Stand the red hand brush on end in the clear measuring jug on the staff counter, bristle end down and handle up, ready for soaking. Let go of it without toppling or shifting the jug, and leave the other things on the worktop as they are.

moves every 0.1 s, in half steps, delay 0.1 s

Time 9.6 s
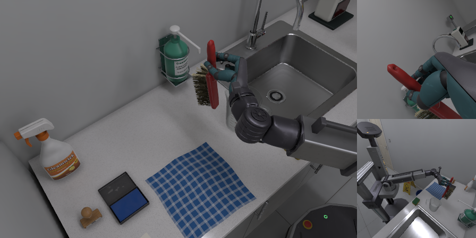C553 R526636406429507570569489571016t514527622i524559622m504559622r492528564l483531556e567645347

R603466511500526512500
R597478512502526510500
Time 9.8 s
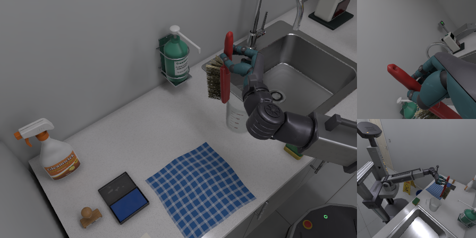C553 R537632407435504576576492565016t514528622i524559622m504559622r492528564l483531556e573643347

R581490513501526508500
R561498514501522506500
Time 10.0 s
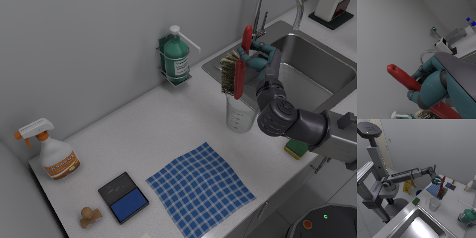C553 R548630408442501582581495558016t514528622i524559622m504559622r492528564l483531556e578643347

R545502513501514504500
R528504509498508500500
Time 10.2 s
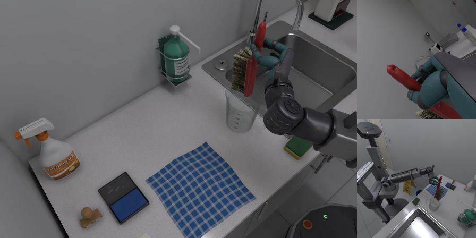C553 R554629409448500585585497552016t514528622i524559622m504559622r492528564l483531556e580643348

R511502506498504500500
hold
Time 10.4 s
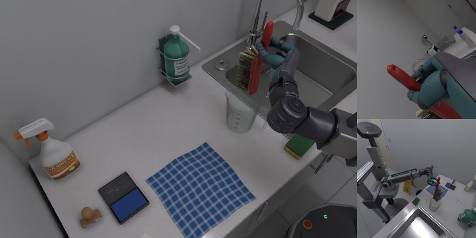C553 R557630410450500587587497550016t513528622i524559622m504559622r492528564l483531556e581643349

hold
hold
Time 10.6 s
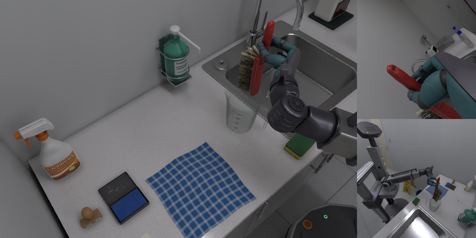C553 R557630410450500587587498550016t513528622i524559622m504559622r492528564l483531556e580643349

hold
hold
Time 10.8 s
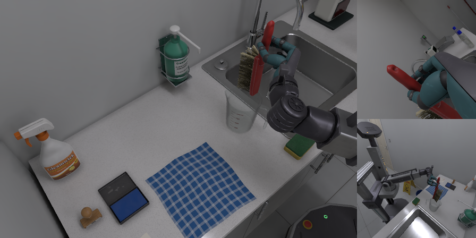C553 R557630410450500587587498550016t513528622i524559622m504559622r492528564l483531556e580643349

R496500503
hold
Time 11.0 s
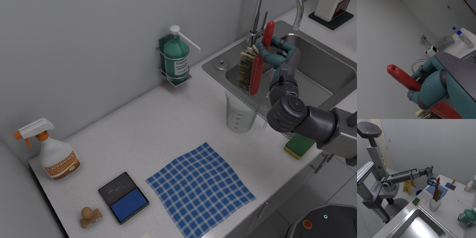C553 R557630410450500587587498550016t513528622i524559622m504559622r492528564l483531556e580643349

hold
hold
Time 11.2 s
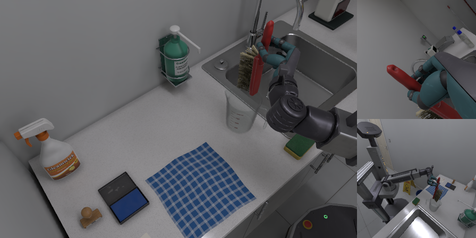C553 R557630411450500587587498550016t513528622i524559622m504559622r492528564l483531556e580643349

R498506500t504529488i498491497m501489495
R496512501502500502500t504525490i498493498m501491496
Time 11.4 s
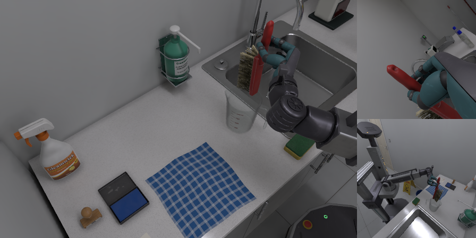C553 R557630411450500587587498550016t513528622i524559622m504559622r492528564l483531556e580643349

R498520500503498506500t503523491i499494498
R500526498501498506500t503521492i499494499m500492497
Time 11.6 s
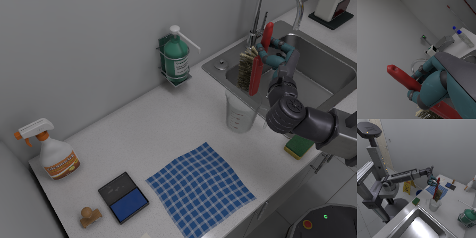C553 R556632410450499587587498550017t514528622i524560622m505560622r492528564l483531556e580646349

R502524500501500504500t503519493
R500516500500500502500t502518494m500492497
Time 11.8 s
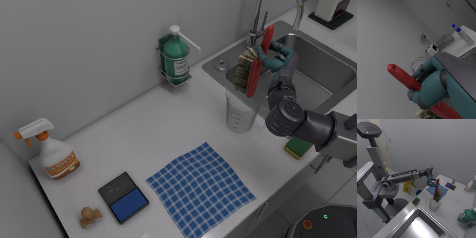C553 R557635410449497586586500551017t514528621i524561623m505560623r492528564l483531556e581648349

R500508500t502517494i499493498
Ri499494499
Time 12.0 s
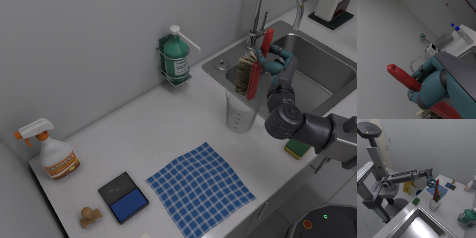C553 R557636410450497586586500551017t514528622i524560622m505560623r492528564l483531556e581649348

hold
Rt503517495i499495499
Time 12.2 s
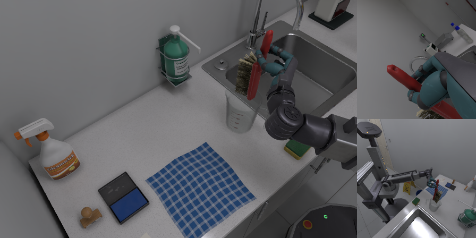C553 R557636410449497586586500551017t513528621i524560622m505560623r492528564l483531556e581649348

R498502502t503516495m500493497
R498514502498500502500
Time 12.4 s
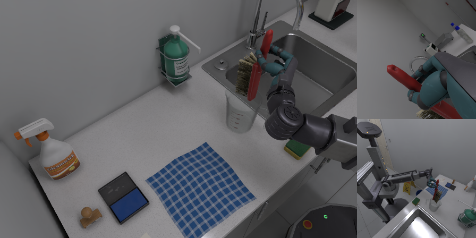C553 R557636410449497586586500551018t513528622i524560622m505560623r492528564l483531556e581649348

R499532504499500504500
R499554504
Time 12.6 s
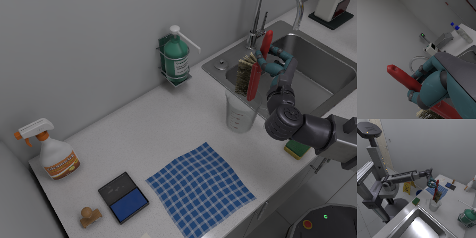C553 R557638410449497586586501551018t514528622i524560622m506560623r492528564l483531556e581651349

R498570502
R500578502
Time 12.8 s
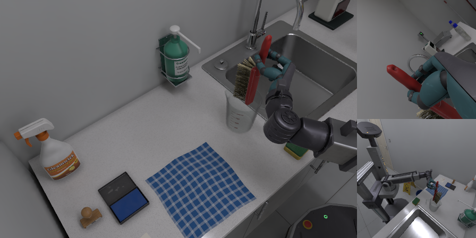C553 R557645410450496586586502551018t514528622i524560622m506560623r492528564l483531556e581658349

R500576502
R500576500
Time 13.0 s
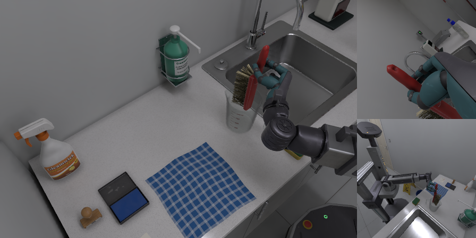C553 R557653411450496586586502551018t514528622i524560622m506560623r492528564l483531556e582664349

R498574500498500500500
R498566500
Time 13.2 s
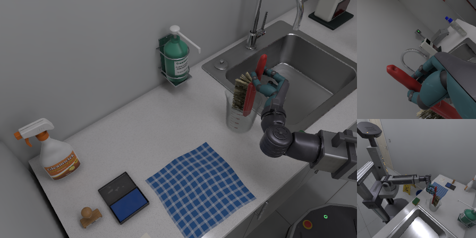C553 R557661410450496586586502551018t514528622i524560622m506560623r492528564l483531556e582671349

R498556502t504516495
R498542502
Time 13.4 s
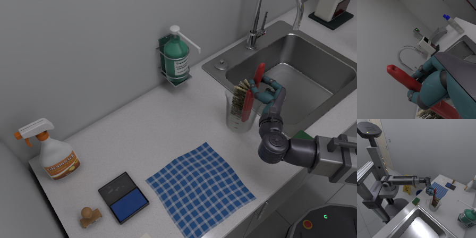C553 R557668410450496586586502551018t514528622i524560622m506560623r492528564l483531556e582676349

R498532502
R500522500
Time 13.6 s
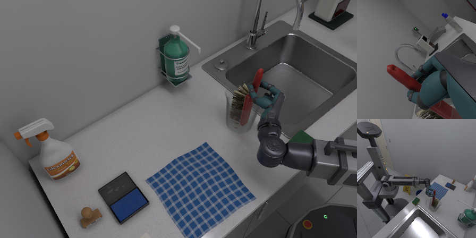C553 R557672411449496586586502551018t514528622i524560622m506560622r492528564l483531556e582679349

R500512500
R498508500
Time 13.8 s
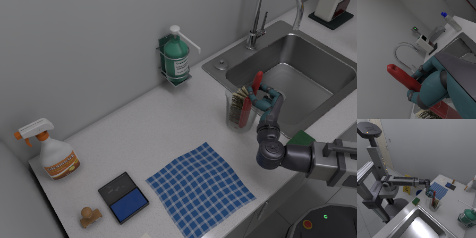C553 R557674410450496586586502551018t515527622i524560622m506560622r492528564l483531556e582680349

R498506502
hold
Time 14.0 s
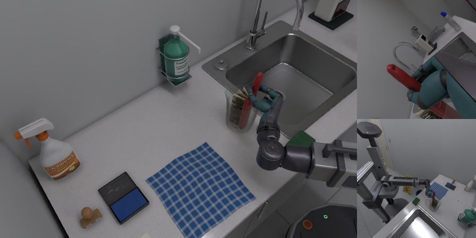C553 R557675410450496586586502551018t515527622i524560622m506560622r492528564l483531556e582680349

hold
R498500500
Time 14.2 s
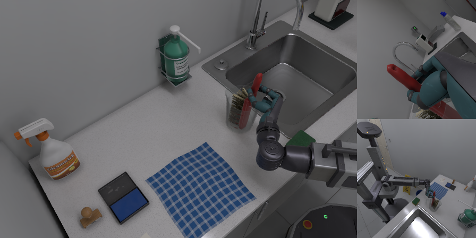C553 R557675411450496586586502551018t515527622i524560622m506560622r492528564l483531556e582680349

hold
hold
R498502500
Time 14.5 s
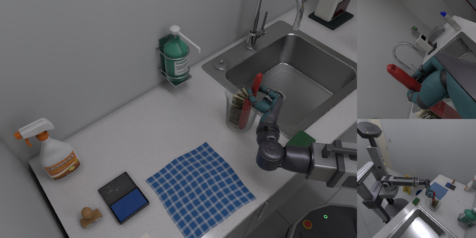C553 R557676411450497586586502551018t515527622i524560622m506560622r492528564l483531556e582681349

R500504502
R498500502
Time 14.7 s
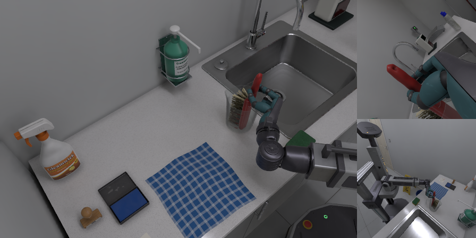C553 R557676410450496586586502551018t515527622i524560622m506560622r492528564l483531556e582681349

hold
hold
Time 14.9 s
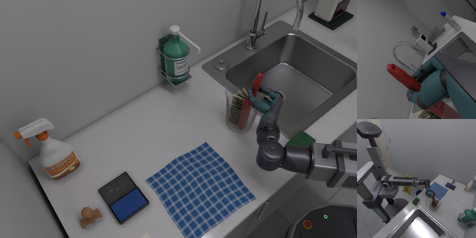C553 R557676411450497586586502551018t515527622i524560622m506560622r492528564l483531556e582681349

hold
R500500500
hold
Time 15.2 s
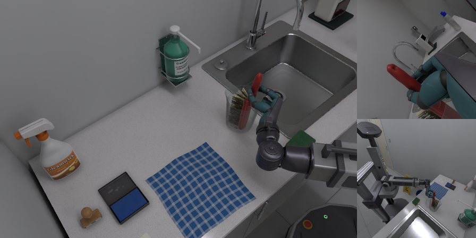C553 R557676411450497586586502551018t515527622i524560622m506560622r492528564l483531556e582681349

Rt502514496i499496499m500494498
Rt501506498i500498499m500498499r500500499
R498498502t500499500i500501500m500501500r500500501l501500500
Rr499500500l500500499
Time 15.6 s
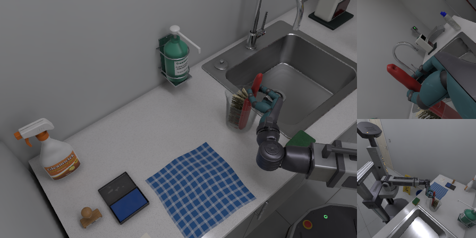C553 R557676410450496586586502551019t515527622i524560622m506560622r492528564l483531556e582681349

R498496500i500501500m500501500r500500499l499500500
Rt501500500i500501500m500501500r500500499l500500501
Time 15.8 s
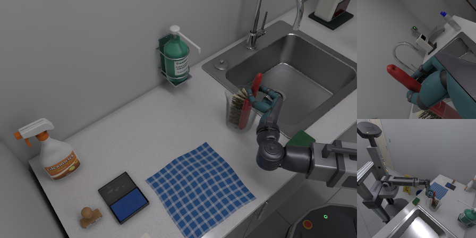C553 R557675411450496586586502551021t514525622i524561623m506561623r492528565l483531556e582680349

R500498500t501498500i500503501m500502500l500500501
R503492495t501494500i500507500m500507500r500500503l501500503
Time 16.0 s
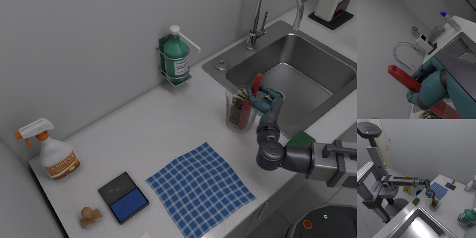C553 R557675410450496586586502551022t515525622i524562623m506562623r492528564l483531556e582680348

R504482489t500492500i500513500m500511500r500499505l500500505
R507466481t500491500i500514500m500514500r499502509l500500509
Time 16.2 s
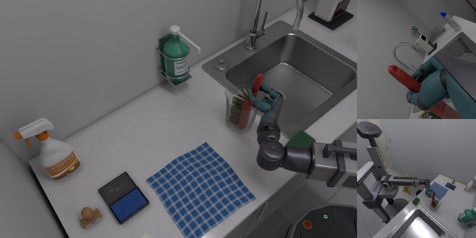C553 R557673409449497586586502551032t515521622i524568624m506568623r492528567l483531558e583679347

R508452474t500490500i500513499m500513500r499501506l500499508
R506436464t500490500i500511499m500512500l500501508
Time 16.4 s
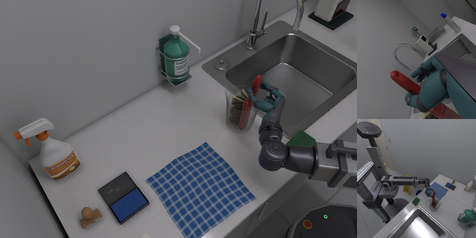C553 R558670407449497586586502551043t515517622i524575624m506574623r492529571l483531563e584675345

R503422457t500489500i500511499m500512500r500501503
R498414452t500489500i500511499m500512500r500501503l500502504
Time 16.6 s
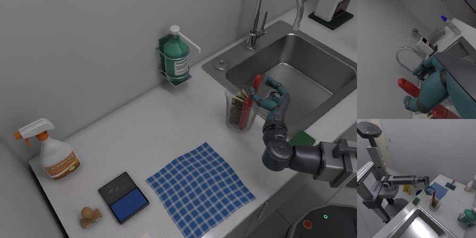C553 R559662403449497586586503551056t515511622i524582623m506582623r491529574l482531566e584668341

R494414452t500488500i500511499m500512500l500501502
R491426459t500488500i500511498m500511500r500501502l500501502
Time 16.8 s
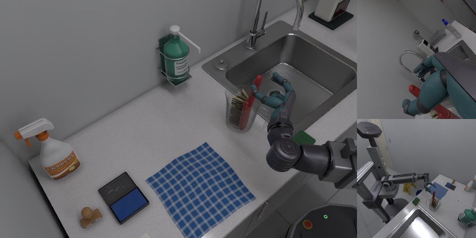C553 R559653398449497586586503551070t515504622i524589622m506589623r491530577l482532568e584660337

R488440467t500488500i500510498m500511500l500501502
R488456478i500509497m500511500
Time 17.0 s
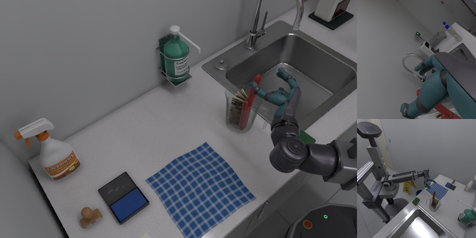C553 R558646393450497586586503551084t515497622i524596621m506596623r491531578l482532569e583655334

R491470485
R495484493l500500501
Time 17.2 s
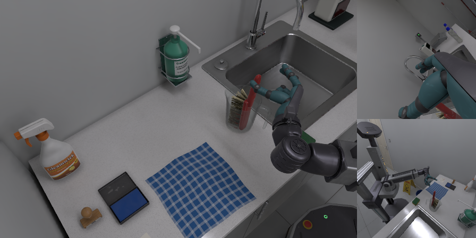C553 R557641391449497586586503551093t515491622i524601620m506603623r492531578l482533570e582652332

hold
hold
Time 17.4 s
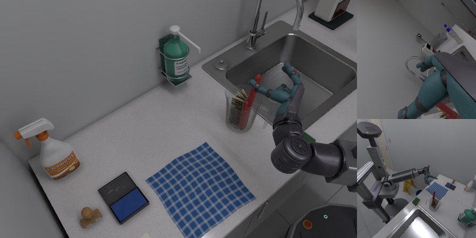C553 R557640390450497586586503551093t515490622i524603619m506605623r492531578l482533570e582651332

hold
hold
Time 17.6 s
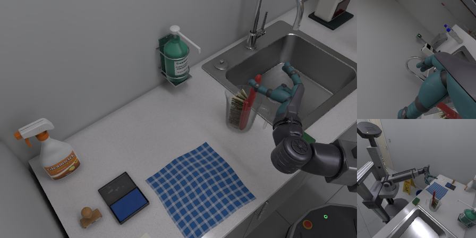C553 R557640390450497586586503551093t515490622i524603619m506605623r492531578l482532570e582652332

hold
hold
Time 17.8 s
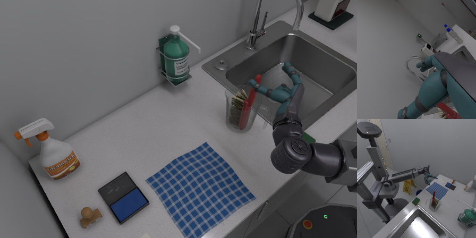C553 R557640390449497586586502551093t515490622i524603619m506605623r492531578l482532570e582652332

hold
hold
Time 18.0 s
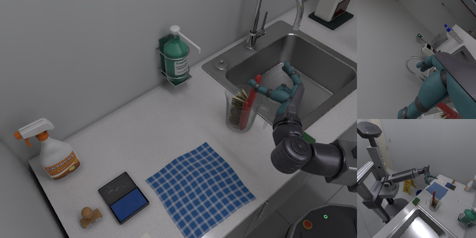C553 R557640390449497586586502551093t515490622i524603619m506605623r492531578l482532570e582652332

hold
hold
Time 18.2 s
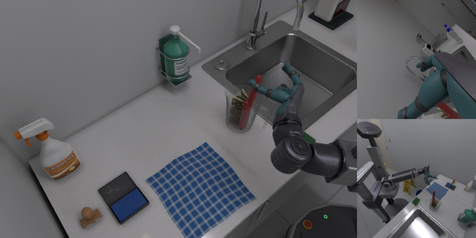C553 R557640390449497586586502551093t515490622i524603619m506605623r492531578l482532570e582652332

hold
hold
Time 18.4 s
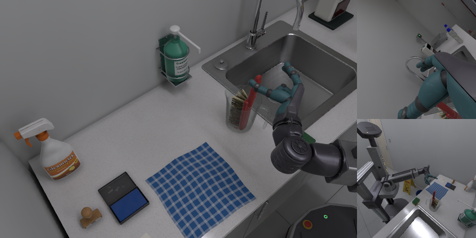C553 R557640390449497586586502551093t515490622i524603619m506605623r492531578l482532570e582652332

hold
hold
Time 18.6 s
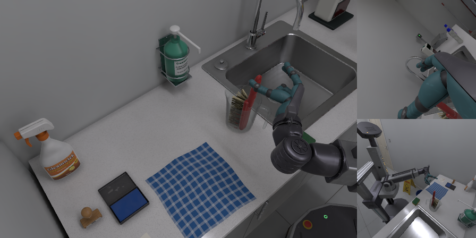C553 R557640390449497586586502551093t515490622i524603619m506605623r492531578l482532570e582652332

hold
hold
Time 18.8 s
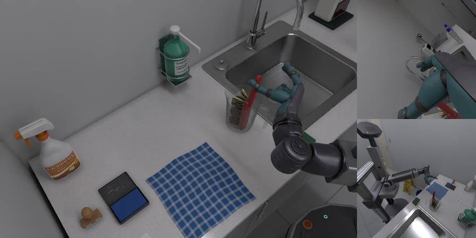C553 R557640390449497586586502551093t515490622i524603619m506605623r492531578l482532570e582652332

done
